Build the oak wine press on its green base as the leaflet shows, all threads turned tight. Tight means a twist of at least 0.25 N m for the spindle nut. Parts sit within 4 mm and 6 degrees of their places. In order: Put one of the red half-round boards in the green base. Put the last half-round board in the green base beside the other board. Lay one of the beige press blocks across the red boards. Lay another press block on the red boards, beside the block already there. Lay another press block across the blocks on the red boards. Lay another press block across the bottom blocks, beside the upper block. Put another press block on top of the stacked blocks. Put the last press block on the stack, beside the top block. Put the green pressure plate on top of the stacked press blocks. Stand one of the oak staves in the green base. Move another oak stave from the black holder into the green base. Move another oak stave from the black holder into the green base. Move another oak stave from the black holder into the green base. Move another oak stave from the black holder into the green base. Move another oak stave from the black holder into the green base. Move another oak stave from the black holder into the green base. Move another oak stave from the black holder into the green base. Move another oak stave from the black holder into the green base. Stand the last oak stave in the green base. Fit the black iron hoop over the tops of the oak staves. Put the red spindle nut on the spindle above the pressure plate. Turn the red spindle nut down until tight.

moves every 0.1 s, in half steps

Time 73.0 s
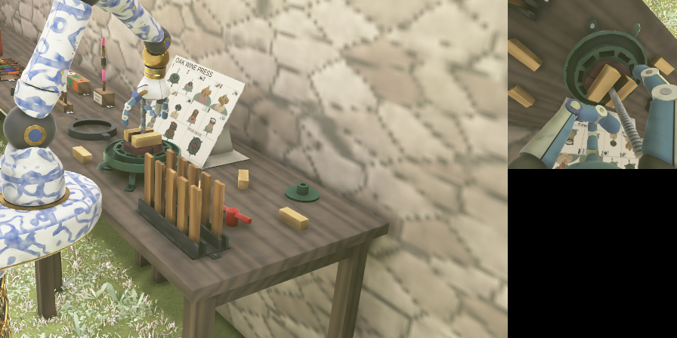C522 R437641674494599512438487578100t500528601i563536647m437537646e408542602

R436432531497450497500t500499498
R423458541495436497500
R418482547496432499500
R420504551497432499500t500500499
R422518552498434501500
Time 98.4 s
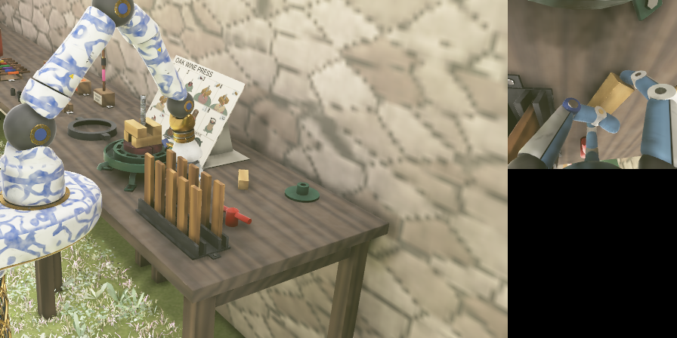C522 R469680652514599504596486525076t500528602i548526647m452526647e422554618

R489426524501508502500i481498499m517497500
R478416551501516502500i478497498m522496499
R471420574499524503500i475496497m525496497
R465430589499530503500
R463440596499532503500
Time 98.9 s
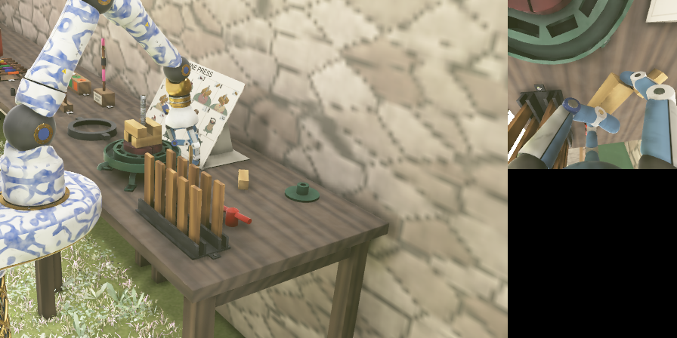C522 R462660666513599501599487508075t500528602i547527647m452526647e410549618

R462444600500534500500i495498499m506499499
R462448600500536500500i492497499m509498498
R458450599501538502500i489496498m512498497
R455452596501540502500i484497498m516498498
R452454593500544500500i481497498m519498498
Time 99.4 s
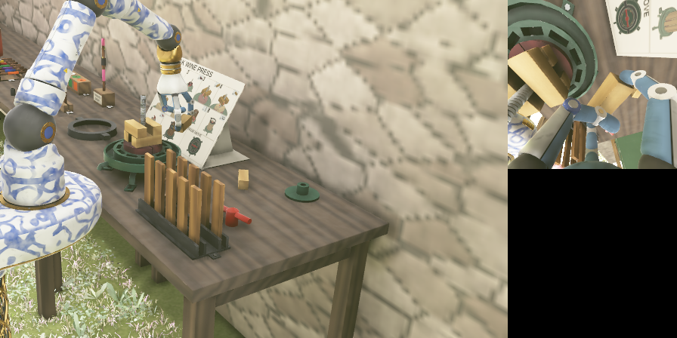C522 R451645693511599497596488473075t500528602i548525646m452526645e404554631

R442456588499548498500i477498498m523497499
R434462575499550498500
R421474550499556498500
R412488519499556498500
R412504482499546498500
